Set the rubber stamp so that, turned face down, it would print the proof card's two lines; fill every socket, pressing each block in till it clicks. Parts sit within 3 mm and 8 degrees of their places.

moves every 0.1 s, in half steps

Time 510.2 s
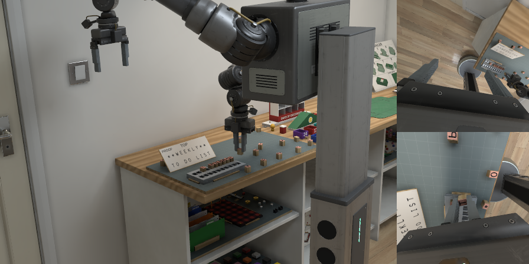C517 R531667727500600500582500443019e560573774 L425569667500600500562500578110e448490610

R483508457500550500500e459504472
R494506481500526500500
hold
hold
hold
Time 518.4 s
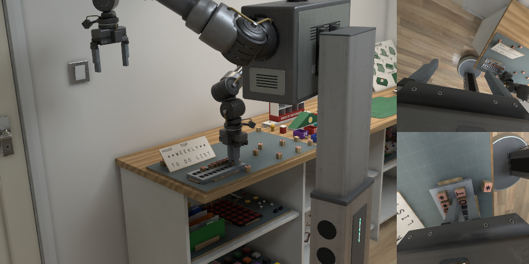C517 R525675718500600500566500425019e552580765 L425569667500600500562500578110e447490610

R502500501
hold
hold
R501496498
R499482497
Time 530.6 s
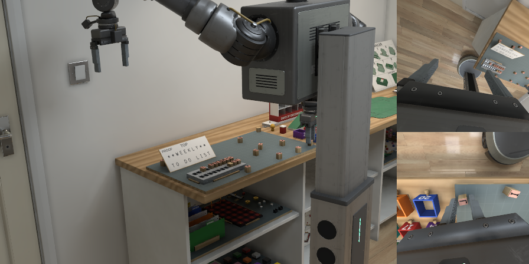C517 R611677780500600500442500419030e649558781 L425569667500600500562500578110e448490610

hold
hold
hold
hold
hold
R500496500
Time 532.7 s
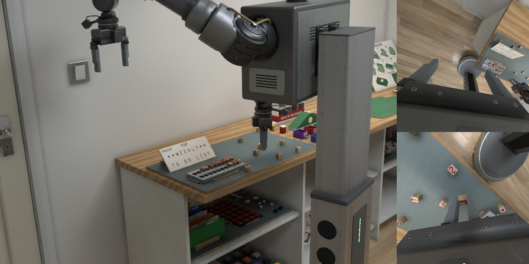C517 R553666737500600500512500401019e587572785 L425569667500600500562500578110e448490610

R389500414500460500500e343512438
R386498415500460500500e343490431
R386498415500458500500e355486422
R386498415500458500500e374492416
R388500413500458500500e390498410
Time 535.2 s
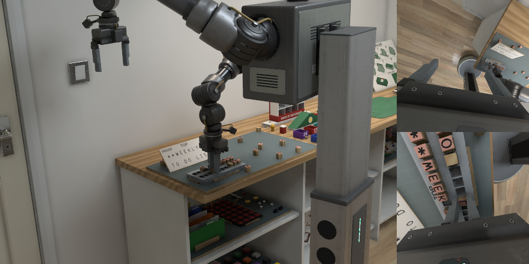C517 R505675701500600500566500425019e533577746 L425569667500600500562500578110e447490610

R500518500500498500500
hold
hold
R500508500500500500510
R500502500500500500511
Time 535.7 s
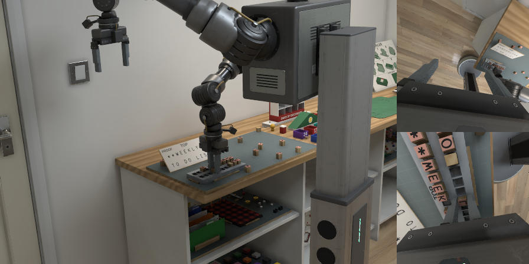C517 R506675701500600500566500425028e533577746 L425569667500600500562500578110e447490610

R500500500
R500492500
R503480499
R504468501
R515466510500494500500
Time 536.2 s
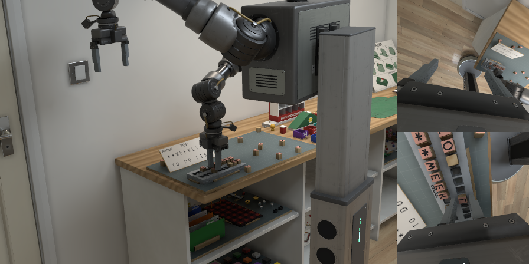C517 R506672701500600500566500425030e533576747 L425569667500600500562500578110e447490610

R531474522500486500500e510474531
R564486544500472500500
R595496563500458500500
R617500578500450500500
R623500579500448500500
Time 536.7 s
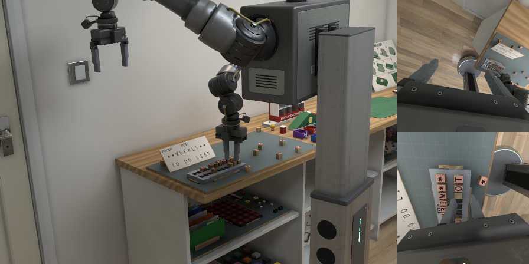C517 R525669714499600500586501449030e543571762 L425569667500600500562500578110e447490610

R621500578498448499500e595484585
R623502579499446497500
R620500580501446498500
R623500579500446500500
R623500579500448500500e662494565
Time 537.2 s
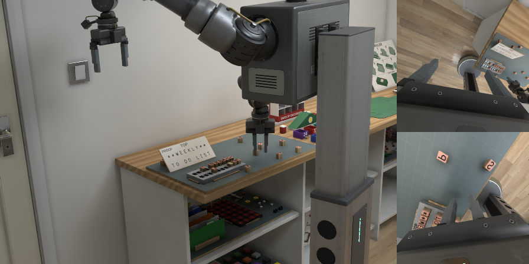C517 R555669733500600500600500491030e571568782 L424569667500600500562500578110e447490610

R623502579500448500500e678494552
R620500580500446500500
R619500577500446500500e691478519
R618502576500448500500e690476499
R611506571501450498500
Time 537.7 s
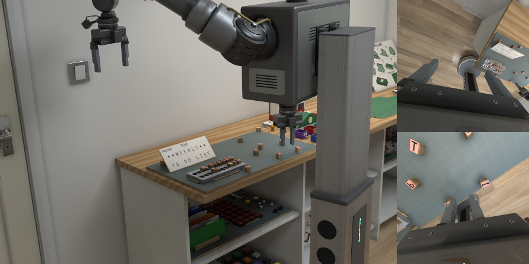C517 R584669752500600500594500534030e617564789 L425569667500600500562500578110e447490610

R585506556502462501500
R554508537502474501500
R526506518
hold
hold
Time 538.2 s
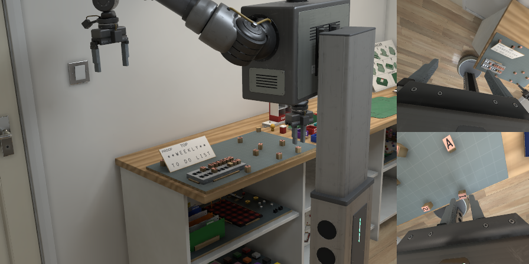C517 R594671759500600500588500548030e635560786 L425569667500600500562500578110e447490610

hold
hold
R499514502500498500500
R499530502
R499536502
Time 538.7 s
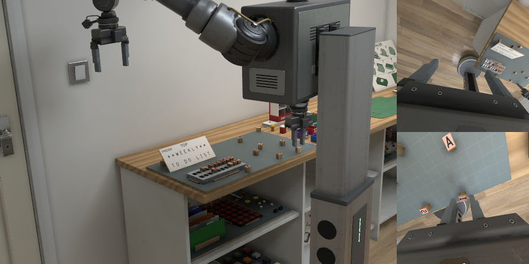C517 R594673759500600500587500549030e633562786 L425569667500600500562500578110e447490610

R500528500
R500518500
R500510500500500500480
hold
R500500500
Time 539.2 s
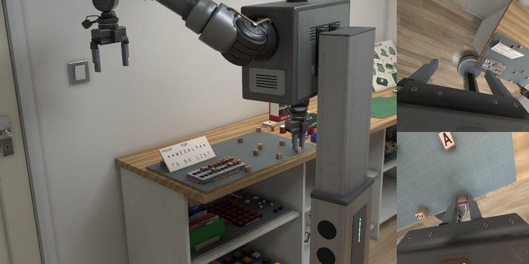C517 R594678759500600500587500549020e632564786 L425569667500600500562500578110e447490610

hold
hold
hold
R500496500
R500474500
R498448499500502500500
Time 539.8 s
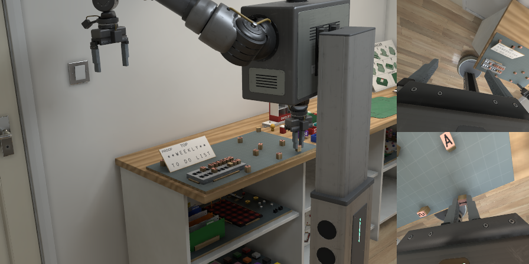C517 R594676759500600500587500549019e632563786 L425569667500600500562500578110e447490610

R487440491500506500500
R471450478498512499500
R439470458498524499500e422506519
R412488442500536500500e370524520
R392498431501544498500
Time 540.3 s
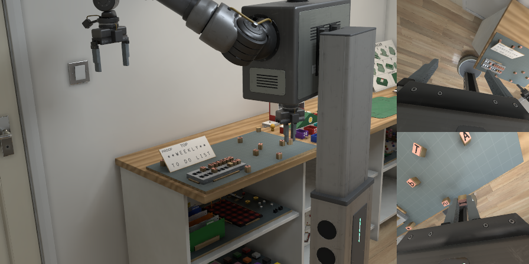C517 R581666751499600500595500532019e621562789 L425569667500600500562500578110e447490610

R388502426501548498500
R387500425500548500500
R388500423500548500500
R389498421500548500500e338520457
R390500424500548500500e348512446
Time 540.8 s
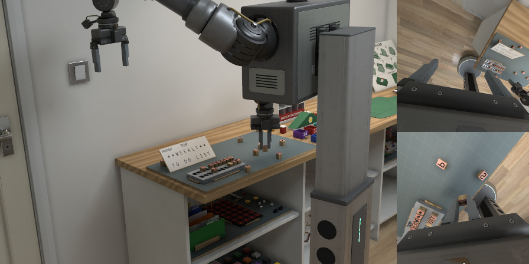C517 R554666732500600500600500493019e580570784 L425569667500600500562500578110e448490610

R388500426499548502500
R388500426500548500500
R391498425500548500500
R391498425500548500500
R391500425499548502500e405498420
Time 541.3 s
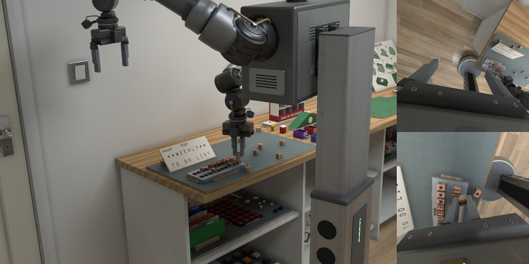C517 R527666714500600500589500454019e550573767 L425569667500600500562500578110e447490610

R390500424499546502500e404482414
R392502428500544500500e414488409
R397502431500542500500e430500411
R423506447500534500500
R451508466501522503500
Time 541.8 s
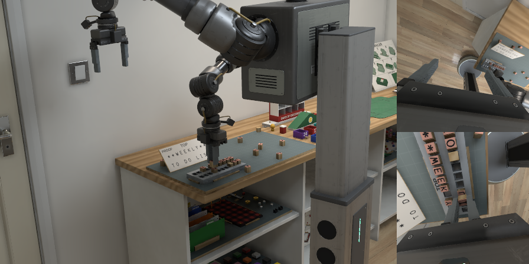C517 R503667698501600500568499427019e531572747 L424569667500600500562500578110e447490610

R479506485501510503500
hold
hold
hold
hold
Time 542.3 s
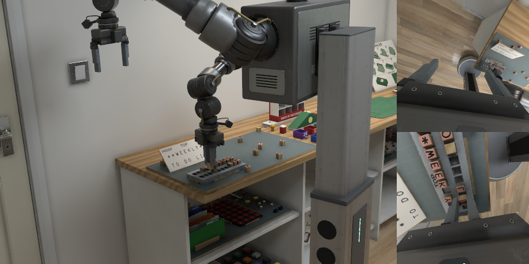C517 R502668697500600500566500425019e530573744 L425569667500600500562500578110e447490610

R500514500
R499526502
R502530501
R502524501
R500518500
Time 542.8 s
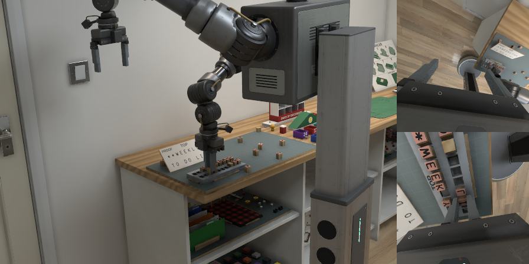C517 R502673697500600500566500425019e531576743 L425569667500600500562500578110e447490610

R498514499
R498514499
R500514500
R500514500
R500518500
